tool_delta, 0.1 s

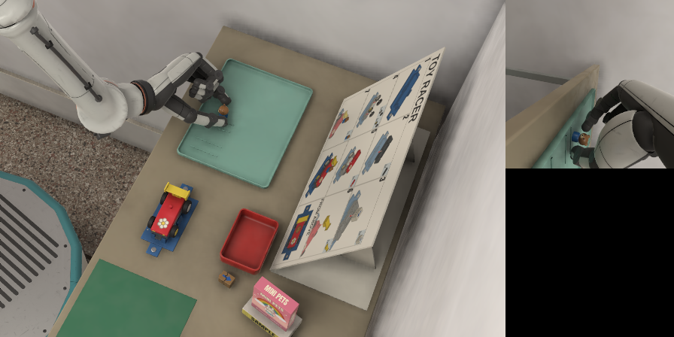R 0 1295 853, 83 56 -10, 11 0 99, 13, tips 29 40 177, 30 92 178, 8 58 91, -14 53 84, -30 54 77. Camera 1328, 4 88 48, 100 -5 0

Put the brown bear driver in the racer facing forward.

R500500500500500500489t500507500i500491500m500500500r500500500l501500500
